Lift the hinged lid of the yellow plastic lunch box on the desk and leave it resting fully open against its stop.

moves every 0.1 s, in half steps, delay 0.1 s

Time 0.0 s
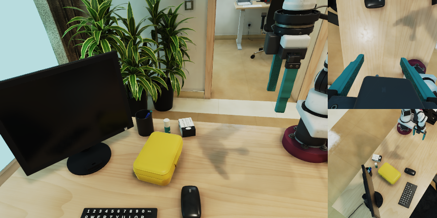C534 R557567348500600500521500598080

hold
R489512507
R471528519500502502500
R452548531501504504500
R437562539501504504500
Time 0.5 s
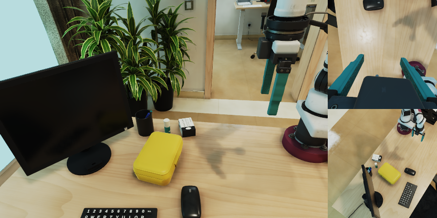C534 R552573352499600500523500597080

R430572543501504506500
R426576545501504506500
R427576547502504508500
R429578547504506507500
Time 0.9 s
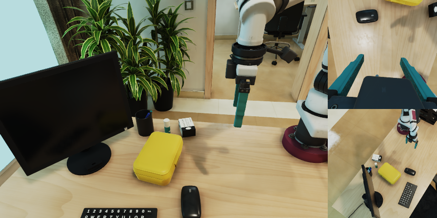C534 R537588361497600501525500597080

R430580544504506507500
R430580543502504508500
R430582543502504508500
R434584542502504508500
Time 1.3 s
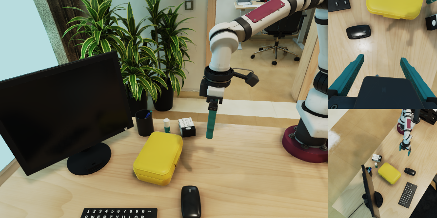C534 R523605370493600502528500596080

R435588541502504508500
R439590538502506508500
R444594535502506508500
R451598529502504508500
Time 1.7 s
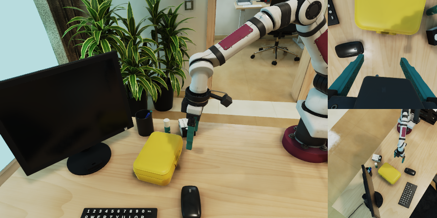C534 R511623378490599504532500595080

R464586521501504506500
R478564513501502506500
R491538506
R498516500
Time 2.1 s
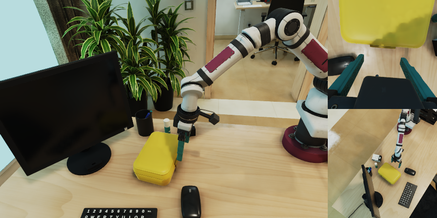C534 R506637381487599505533500594080

hold
hold
R498504500
R492524502
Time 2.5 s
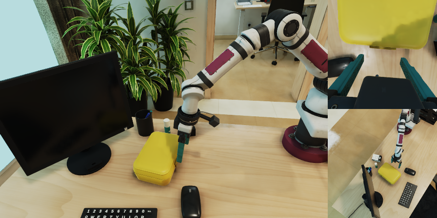C534 R506638381487599505533500594080

R487544505
R485544505
R489534505500498500497
R493518504
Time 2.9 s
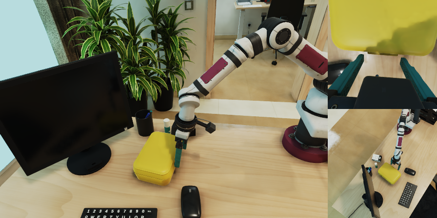C534 R503646382487599505533500594080

R497508503
hold
R500500500500500502497
hold
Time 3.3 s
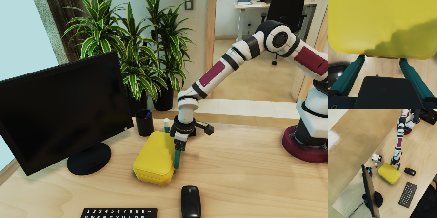C534 R503647382487599505533500595074

R500500500500500500497
hold
R500500500500500500497
hold
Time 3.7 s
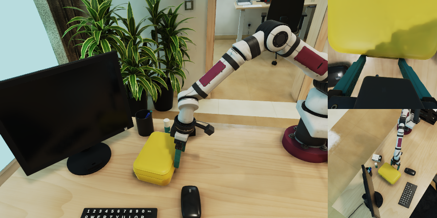C534 R503647382487599505533500595070

hold
R500492500
R500480500500500502500
R496466501501500506500
R490454502502500508496
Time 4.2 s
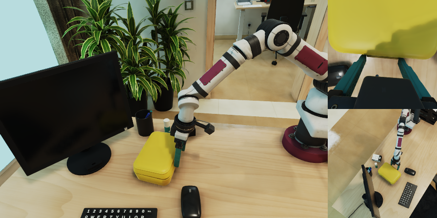C534 R503644382486599505533500595070

R484442504504500509509
R477434507504500509500
R470430511503500512500
R460432513503500512500
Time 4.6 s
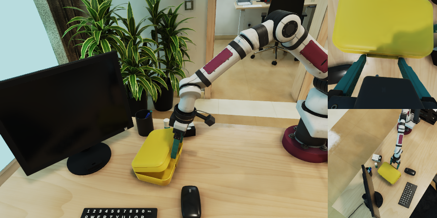C534 R499632383480598507533500594070

R452438515505500513500
R445444519505500513500
R439452520503500514500
R435460523503500514500
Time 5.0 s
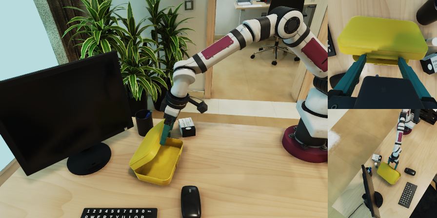C534 R489619387472595510533500594070

R432468524505500513500
R432476524505500513500
R433486523505500511500
R437494520505500511500
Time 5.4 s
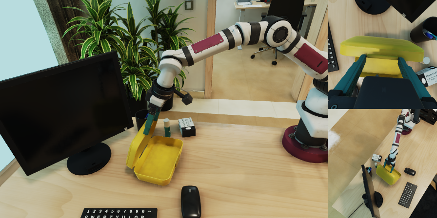C534 R476613391464593512533500594070

R445500519505500511500
R452504515502500510500
R464506512502500508500
R473508508
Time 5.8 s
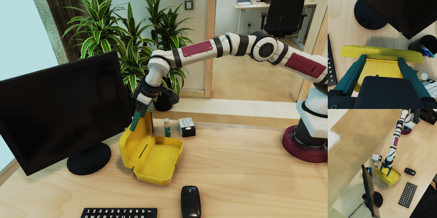C534 R465613395459590515533500594070

R484506504
hold
hold
hold
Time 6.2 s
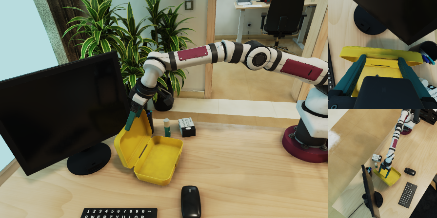C534 R462613396457589515533500594070

R502504498500500500510
hold
hold
R500500500
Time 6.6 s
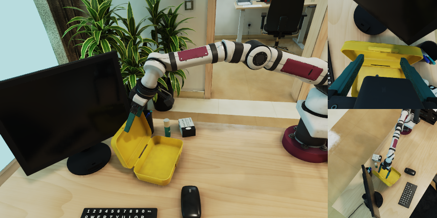C534 R463614396457589515533500594080

R502498500
R510486498
R521470493
R538454487
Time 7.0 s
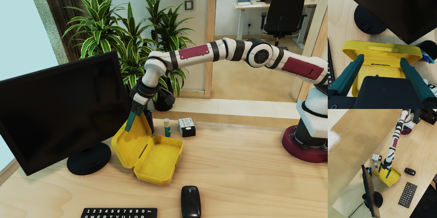C534 R465611395457589515533500594080

R551448482
R557454481
R553468482
R534484488
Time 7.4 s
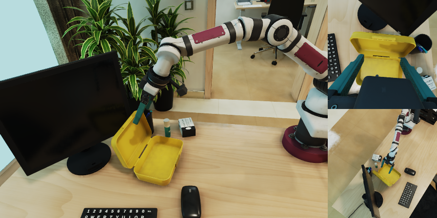C534 R475602392456589515533500594080

hold
hold
hold
hold
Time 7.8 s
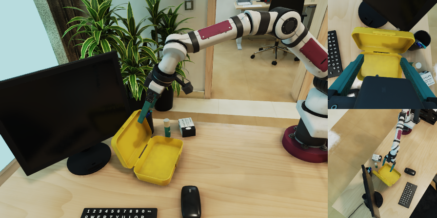C534 R477601391457589515533500594080

hold
R502500500
hold
R500500500
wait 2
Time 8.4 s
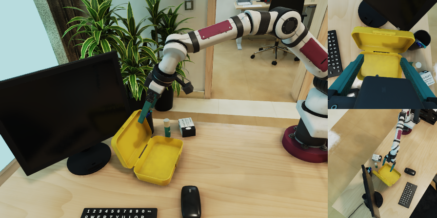C534 R477601391457589515533500594080

hold
hold
hold
hold
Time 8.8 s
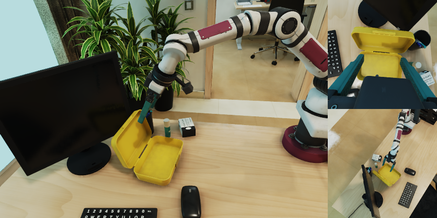C534 R477601391457589515533500594080

hold
hold
hold
hold
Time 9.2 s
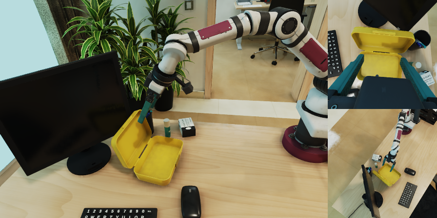C534 R477601391457589515533500594080

done
